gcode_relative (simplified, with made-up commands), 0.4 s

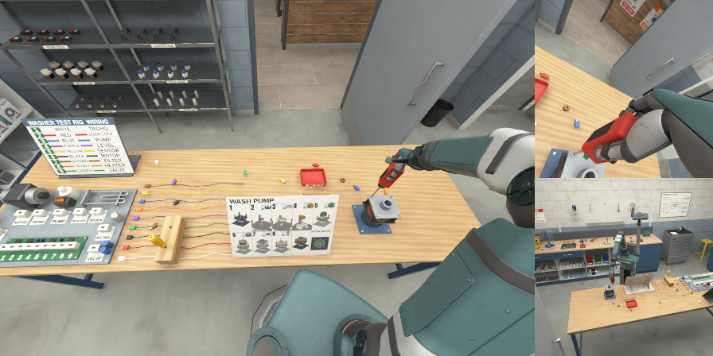R 612 81 324, -1 -6 -100, 98 20 -2, 35, tips 28 15 127, 25 65 123, 5 64 120. Base. Head 35 56. Camera -5 213 915, 46 32 -83, 57 -82 0

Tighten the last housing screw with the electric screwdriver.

G91 G1 X-3.4 Y-2.2 Z-0.7 A0.9 B-1.4 C-0.9 S19.9
